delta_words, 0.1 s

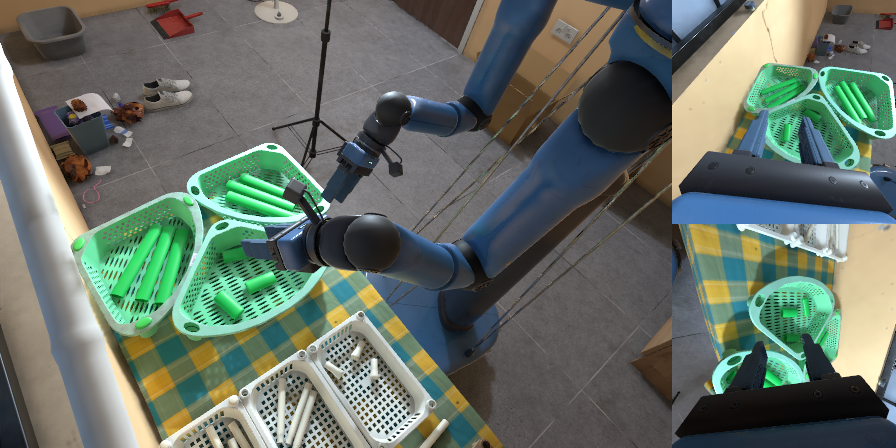R 84 699 579, -46 76 -46, -51 -65 -56, 50. L -52 573 365, -69 62 36, 62 25 75, 44. Base. Camera 922, 10 81 58, 99 -13 0

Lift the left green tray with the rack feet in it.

R down 20 L down 20
